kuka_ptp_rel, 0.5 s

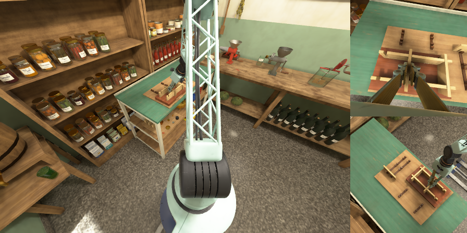R joints 54 46 106 67 24 -114, 640 -614 97, 47 -1 -88, -1 -100 0, 9. Torso joints 160. Camera 26 146 768, 40 -54 -74, -81 -59 0

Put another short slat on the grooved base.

PTP_REL {A1 0.02, A2 -0.14, A3 0.03, A4 -0.09, A5 0.07, A6 0.07}
GRIP(32.7)
